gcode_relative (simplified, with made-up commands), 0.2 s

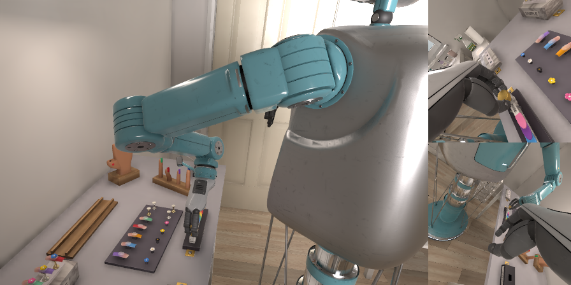R 423 -185 265, 0 0 -100, -51 86 0, 10, tips 15 29 124, 15 65 125, 6 43 74. L 271 261 60, 0 0 -100, 71 -70 0, 17, tips 15 -31 124, 24 -63 125, 5 -63 125. Base. Camera -216 610 532, 73 -59 -35, -61 -79 7

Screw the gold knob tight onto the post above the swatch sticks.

T2 G91 G1 X0.0 Y0.0 Z0.0 A0.1 B0.0 C0.3 S2.6
T2 M100 (thumb) -1.0 13.1 5.5
T2 M100 (index) 1.2 -7.1 2.8
T2 M100 (middle) -0.4 -5.0 1.9
